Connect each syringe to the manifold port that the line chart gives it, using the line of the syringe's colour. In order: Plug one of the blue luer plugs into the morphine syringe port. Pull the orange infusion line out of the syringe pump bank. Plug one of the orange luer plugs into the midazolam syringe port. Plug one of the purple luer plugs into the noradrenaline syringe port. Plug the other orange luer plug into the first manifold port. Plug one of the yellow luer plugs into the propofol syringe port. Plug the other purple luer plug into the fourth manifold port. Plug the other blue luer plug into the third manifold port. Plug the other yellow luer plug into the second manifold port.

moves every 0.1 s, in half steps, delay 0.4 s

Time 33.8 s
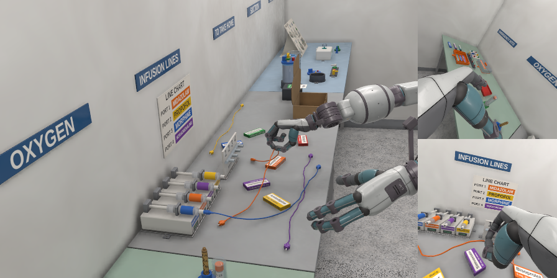C522 R551692674447583482422460547000t524548633i528565636m509556579e714644691 L554633473433544560558481579119t521513652i530370654m506370654e631665369

R531566546503492467500t500505498
R523560528503492467500t500506497i501494496m500500499
R515552511501492471500
R509542502502496483500
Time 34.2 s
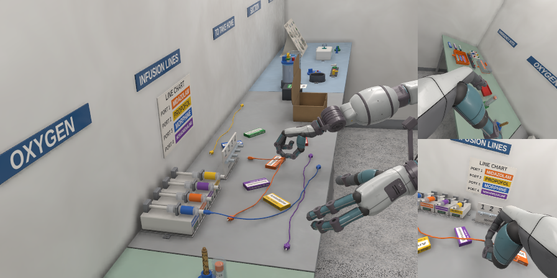C522 R562709688459589481415470544000t524548633i528565636m509556579e719642690 L554633473433544560558481579119t521513652i530370654m506370654e631665369

R508532498
R505516497t500504498i501495497
Rt500503499i501497498m500499502
R500500500m500499503
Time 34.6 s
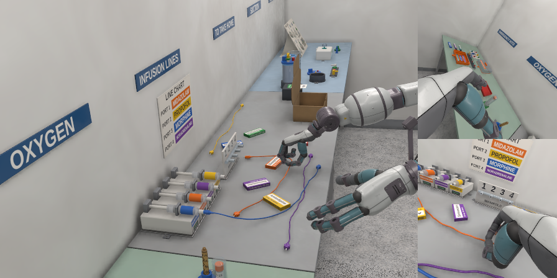C522 R569722695481596480408490538000t524548633i528565636m509556579e715645691 L554633473433544560558481579119t521513652i530370654m506370654e631665369

Rm500499504
hold
Rm500500502
hold
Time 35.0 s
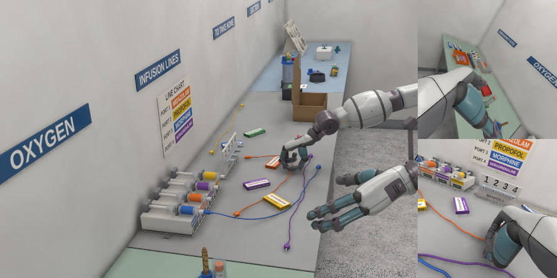C522 R570727694484597480408492538000t524548633i528565636m509556579e714646691 L554633473433544560558481579119t521513652i530370654m506370654e631665369

hold
Rm500500501
hold
hold
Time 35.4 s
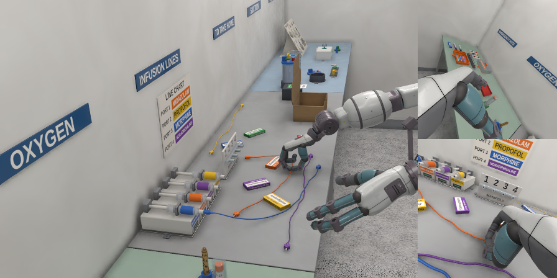C522 R570727694484597481408492538000t525549634i528565636m509555583e714646691 L554633473433544560558481579119t521513652i530370654m506370654e631665369

hold
hold
hold
hold
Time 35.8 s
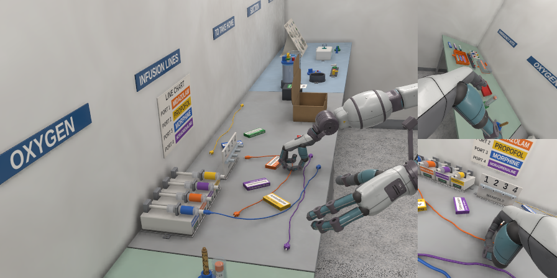C522 R570727694484597481408492538000t525549634i528565636m509555584e714646691 L554633473433544560558481579119t521513652i530370654m506370654e631665369

Rt500502499
Rt500499499i500501499m500500503
Rt500494499i499508499m500500507
Rt499491500i498511499m499500507
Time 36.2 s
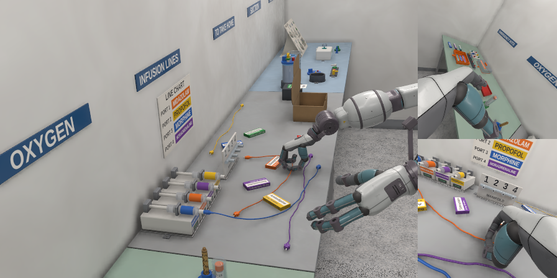C522 R570727694484597481408492538000t525549634i528565636m509555584e714646691 L554633473433544560558481579119t521513652i530370654m506370654e631665369

Rm499500506
hold
hold
hold
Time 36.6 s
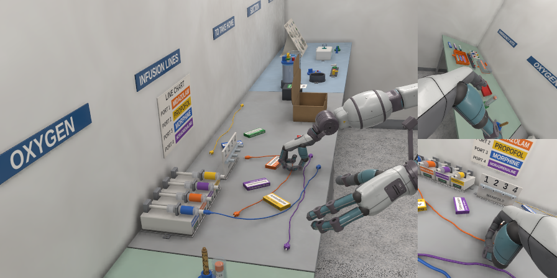C522 R570727694484597481408492538000t525548633i528566636m509555585e714646691 L554633473433544560558481579119t521513652i530370654m506370654e631665369

hold
hold
R500496502t501500500
R503482503
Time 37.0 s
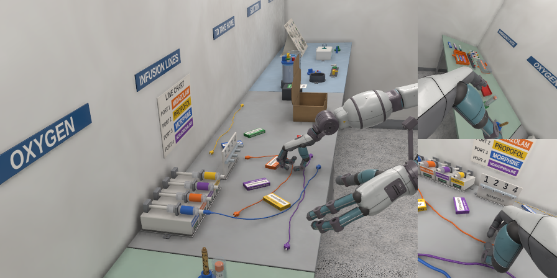C522 R570727694484597481408492538005t524540633i526576635m508555593e714646691 L554633473433544560558481579119t521513652i530370654m506370654e631665369

R505466505
R505450505497500503500
R497446495490502511500
R473460465478506521500
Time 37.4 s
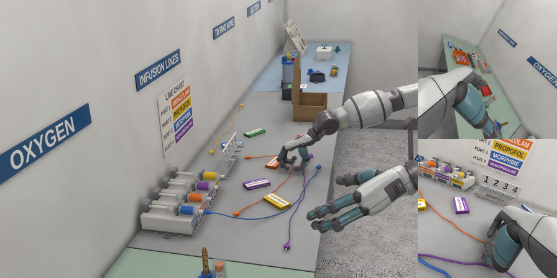C522 R570727695484597481408492538006t524540633i526576635m508555593e714646691 L554633473433544560558481579119t521513652i530370654m506370654e631665369

R450480436470510530500
R436492418472510529500
R430496411474510522500e463524500
R429496408481510515500e446528498
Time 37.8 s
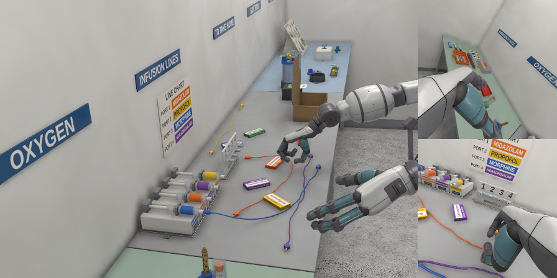C522 R570717695480595478408490539006t524540633i526576635m508555593e717643691 L554633473433544560558481579119t521513652i530370654m506370654e631665369

R427492408486508509500
R427494408490508502500
R428494410493508497500
R425492408497508495500
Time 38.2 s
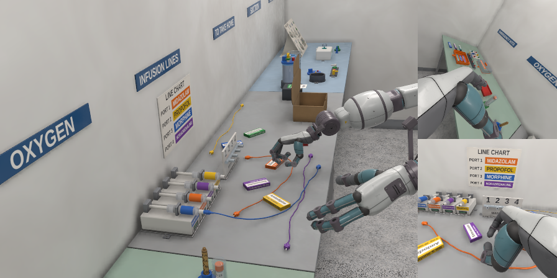C522 R556713678461583462414482548006t524540633i526576635m508555593e713647691 L554633473433544560558481579119t521513652i530370654m506370654e630665369

R425492408502508489500
R425490407507508484500
R423492407513508478500e378526461
R421498407520508471500e358514447
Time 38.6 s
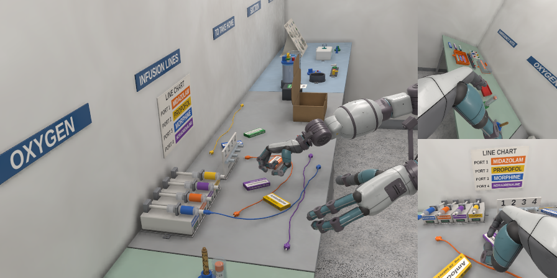C522 R540711658456579458418484555006t524540633i526576635m508555593e698655689 L554633473433544560558481579119t521513652i530370654m506370654e630665369

R429508416525508465500
R451526438525506467500
R471538466522504472500
R487540489516502480500
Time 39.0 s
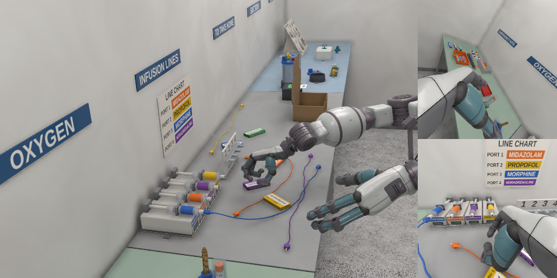C522 R524710638463585463420491559006t524540633i526576635m508555593e675663683 L554633473433544559558482579119t521513652i530370654m506370654e630665369

R497532497510500489500
R500518500
R500506500
hold
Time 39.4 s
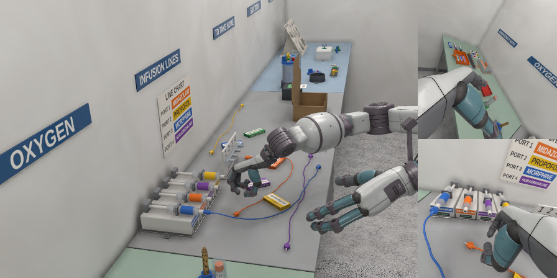C522 R514714625481596478421499562006t524540633i526576635m508555593e650665670 L554634473433544560558481579119t521513652i530370654m506370654e631664369

hold
R499506494500502500500
R495514489
R491530479500504500500
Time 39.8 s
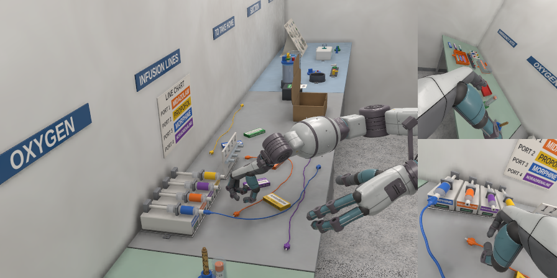C522 R513720625488598484422500562006t524540633i526576635m508555593e646666668 L554633473433544560558481579119t521513652i530370654m506370654e631664369

R491540478500506502500
R494536483
R499522494
R500512500
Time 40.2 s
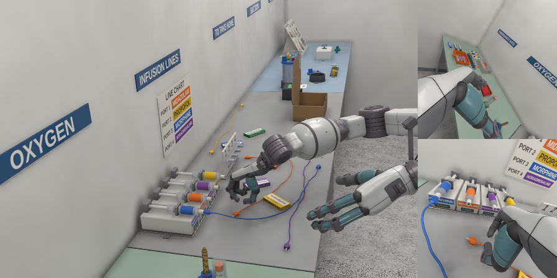C522 R513721623488598484422500563006t524540633i526576635m508555593e646667667 L554633473433544560558481579119t521513652i530370654m506370654e631664369

R500510502
hold
R500506500
Rt499500500
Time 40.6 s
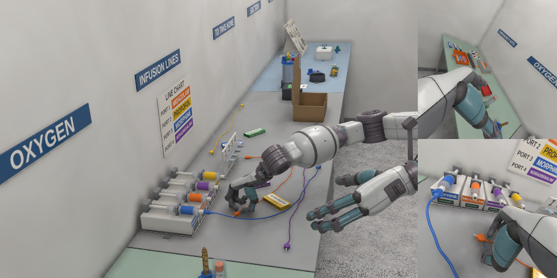C522 R511728620486598484424500565006t524540633i526576635m508555593e644670665 L554633473433544560558481579119t521513652i530370654m506370654e631664369

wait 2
Rt500503501i501497501
Rt500504501i501495501
hold
Rt500503500i500495500
Rt500503500i500495500
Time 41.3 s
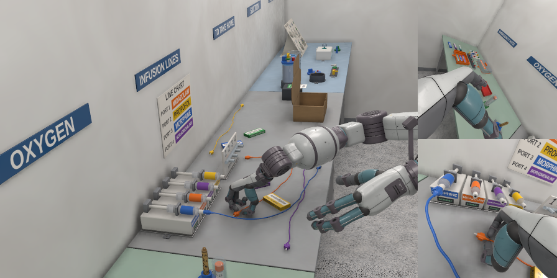C522 R511729620486598484424500565005t524540633i526576635m508555593e643671664 L554633473433544560558481579119t521513652i530370654m506370654e631664369

R500504502i500495500
Rt500503501i501495500
Rt499499500i500499499
Rt500502499i501497498m500500499
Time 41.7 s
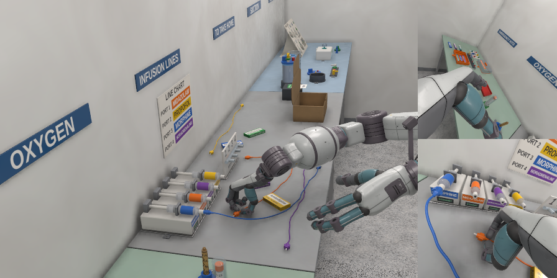C522 R511729620486598484424500565000t525545633i527570636m508555593e644671664 L554633473433544560558481579119t521513652i530370654m506370654e631664369

Rt500503498i501496497m501500496
Rt500504499i501495498
Rt500503499m500500496
Rm500500496
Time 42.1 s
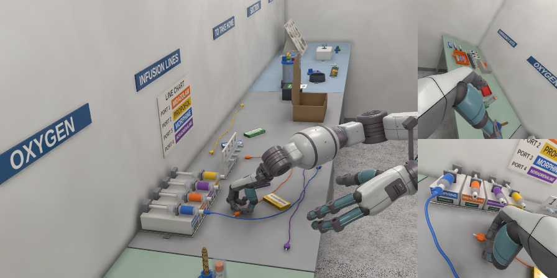C522 R511729620486598484424500565000t525546633i528567636m508555593e644671665 L554633473433544560558481579119t521513652i530370654m506370654e631664369

Rm500500496
Rm500500497
R500492500
R500478500
